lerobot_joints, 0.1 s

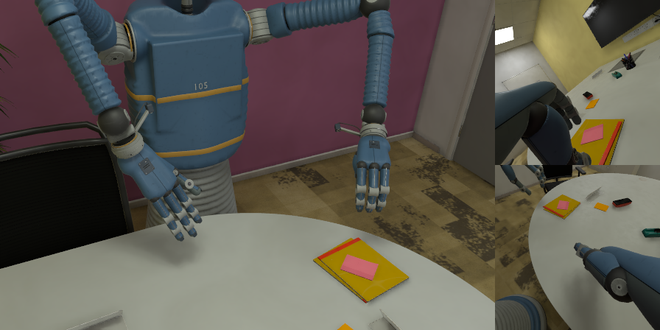R joints 142 27 2 120 -5 -19 -25, 482 -278 174, -49 15 -86, 83 37 -41, 43, tips 92 166 118, 46 225 160, 8 245 163, -30 232 155. L joints 120 45 18 103 -70 23 -2, 750 305 144, 35 -24 -91, -74 52 -42, 69, tips 26 -27 198, 37 -122 200, 7 -123 199, -22 -123 194. Torso joints 274. Camera 1677 -615 1051, -75 40 -53, 45 89 3
{"right_j1.pos": 142.5, "right_j2.pos": 27.3, "right_j3.pos": 2.4, "right_j4.pos": 119.7, "right_j5.pos": -4.6, "right_j6.pos": -19.2, "right_j7.pos": -25.3, "right_grip.pos": 28, "right_thumb_x.pos": 92.1, "right_thumb_y.pos": 165.7, "right_thumb_z.pos": 118.2, "right_index_x.pos": 46.2, "right_index_y.pos": 224.6, "right_index_z.pos": 160.1, "right_middle_x.pos": 7.9, "right_middle_y.pos": 245.1, "right_middle_z.pos": 162.6, "right_ring_x.pos": -30.2, "right_ring_y.pos": 231.6, "right_ring_z.pos": 155.2, "left_j1.pos": 120.3, "left_j2.pos": 45.0, "left_j3.pos": 18.1, "left_j4.pos": 102.9, "left_j5.pos": -69.9, "left_j6.pos": 22.8, "left_j7.pos": -2.3, "left_grip.pos": 45, "left_thumb_x.pos": 26.1, "left_thumb_y.pos": -27.3, "left_thumb_z.pos": 197.9, "left_index_x.pos": 36.9, "left_index_y.pos": -122.4, "left_index_z.pos": 199.5, "left_middle_x.pos": 7.1, "left_middle_y.pos": -122.6, "left_middle_z.pos": 199.4, "left_ring_x.pos": -21.7, "left_ring_y.pos": -123.0, "left_ring_z.pos": 193.9, "t1.pos": 274.0}

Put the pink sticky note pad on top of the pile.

{"done": true}
